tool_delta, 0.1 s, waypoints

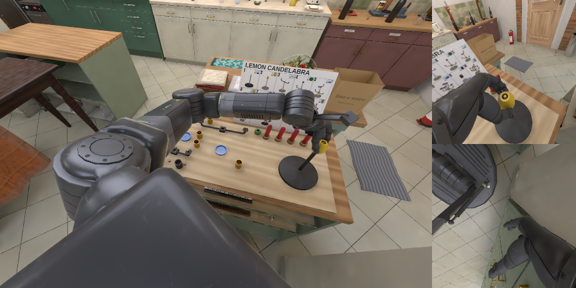R 246 732 -245, -47 48 -74, 42 86 30, 96, tips 15 -12 123, 24 105 124, 6 106 125, -10 40 66, -21 39 60. L 350 433 318, 32 90 -30, -70 1 -71, 34, tips 16 -22 124, 24 -71 125, 5 -71 125, -10 -43 56, -22 -42 51. Base. Head 44 53. Camera 1466, 0 80 60, 100 0 0

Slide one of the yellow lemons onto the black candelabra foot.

R500500500500500500500t500500500i499500500m500500500r500500500l499500501 L448502609500500500486t502479495i498511498m500511496r500500500l501501502 B500499500 E496499
